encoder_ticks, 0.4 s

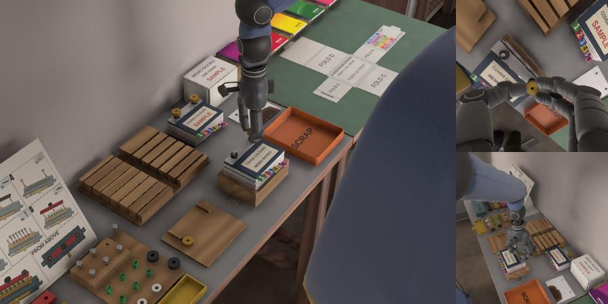R joints 101 29 -128 107 -56 0 -167, 704 -157 923, -1 0 -100, 88 -47 0, 13, tips 0 -20 158, 15 15 160, -15 16 160. Torso joints 845. Base. Camera -295 657 2028, 59 -44 -67, -59 -81 0
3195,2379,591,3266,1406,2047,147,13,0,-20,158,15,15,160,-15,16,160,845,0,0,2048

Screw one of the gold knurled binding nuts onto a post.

3186,2377,589,3259,1411,2042,143,0,0,-14,156,15,7,155,-15,11,157,845,0,0,2048
